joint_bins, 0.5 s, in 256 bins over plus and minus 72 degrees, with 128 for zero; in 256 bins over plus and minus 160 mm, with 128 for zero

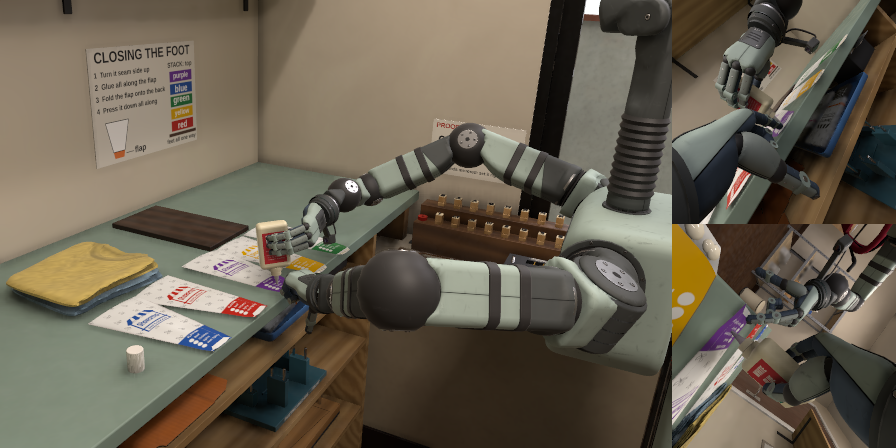R joints 111 7 28 64 -51 -19 -129, 627 87 879, 71 64 -28, -67 75 2, 23, tips 12 18 105, 17 54 105, 4 53 106, -11 53 102. L joints 114 51 46 119 -2 29 -75, 557 116 786, 43 -25 -86, -74 44 -50, 60, tips 12 10 103, 13 -88 104, 5 -37 63, -9 -34 55. Torso joints 533. Base. Camera 77 1017 1331, 39 -85 -35, -90 -43 4

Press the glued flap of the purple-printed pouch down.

128 128 128 128 128 128 128 26 129 128 128 128 128 128 129 127 127 128 128 128 129 128 128 128 129 128 129 192 128 128 128 127 127 128 128 128 128 128 128 128 128 128 128 128
